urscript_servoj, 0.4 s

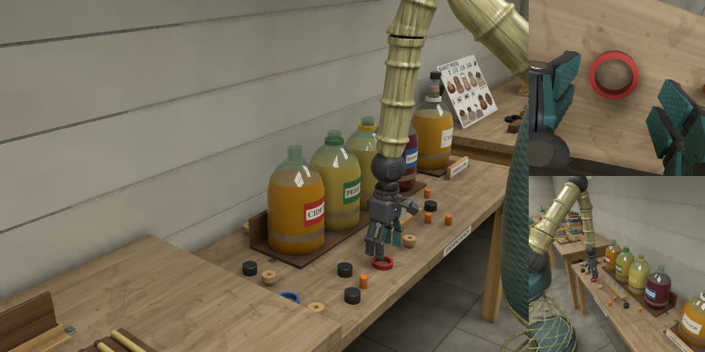R joints 138 -9 13 133 -26 -5 49, 504 -92 61, 0 0 -100, 12 99 0, 76. Torso joints 562. Base. Camera 6 1119 770, 55 -75 -36, -81 -58 -3
servoj([2.4129, -0.1615, 0.2334, 2.3220, -0.4550, -0.0810, 0.8497])
rq_move(81)
set_torso([0.562])
set_base([0.000, 0.000, 0.0000])

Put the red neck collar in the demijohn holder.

servoj([2.3874, -0.1709, 0.2204, 2.3140, -0.4554, -0.0611, 0.8465])
